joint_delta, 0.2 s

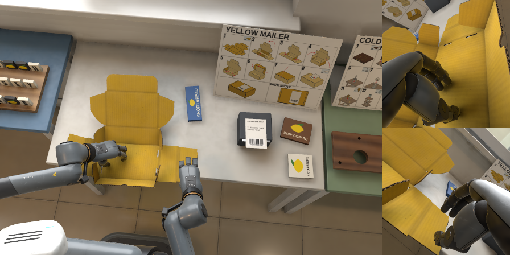R joints -36 24 -24 133 -13 -36 23, 403 -200 67, 33 4 -94, 93 16 33, 36, tips 17 23 123, 26 74 124, 6 77 124, -15 78 121. L joints 26 58 -67 120 35 -37 18, 440 69 20, 0 -4 -100, -56 83 -3, 39, tips 17 -19 124, 26 -75 125, 6 -75 124, -13 -40 67. Torso joints 629. Base. Camera 88 -239 1298, 37 3 -93, 10 -99 1

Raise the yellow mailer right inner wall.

R426406525449412673504509t500493501i500502501m500501501r500500500 L480495497484486522500512t505512500i500500500m500500500r500500500 T499 B500500500
